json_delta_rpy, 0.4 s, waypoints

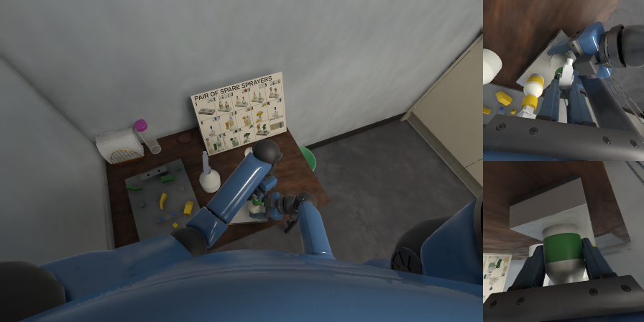R 365 -86 69, 19 74 -64, -97 25 0, 56. L 376 -93 213, -16 6 -99, -83 -55 10, 17. Base. Camera 94 -6 990, 47 -5 -88, -10 -100 0

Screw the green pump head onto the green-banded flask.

{"right": {"position": {"x": 0.1, "y": -0.1, "z": -1.2}, "rotation": {"roll": -0.1, "pitch": 0.1, "yaw": -0.1}, "grip": 0.49}, "left": {"position": {"x": 1.9, "y": -0.4, "z": -7.0}, "rotation": {"roll": 0.6, "pitch": 2.9, "yaw": 0.0}, "grip": 0.00}, "base": {"forward": -0.1, "left": 0.1, "turn_left": 0.0}}
